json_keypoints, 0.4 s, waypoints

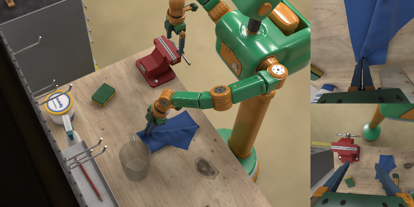R 284 -168 272, 0 0 -100, 0 100 0, 80. L 507 10 42, 31 -10 -94, 3 100 -9, 2. Camera 900 786 1602, -26 -47 -84, -87 49 0
{"right": {"points": [284.3, -168.0, 391.6, 284.1, -217.8, 271.5, 284.0, -117.8, 271.7]}, "left": {"points": [469.7, 21.7, 155.6, 507.6, 21.1, 41.2, 507.0, -1.0, 43.2]}}

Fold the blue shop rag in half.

{"right": {"points": [284.5, -167.8, 391.5, 284.2, -217.5, 271.3, 284.2, -117.5, 271.6]}, "left": {"points": [469.1, 18.9, 136.1, 508.7, 29.7, 21.0, 507.0, -16.3, 25.4]}}
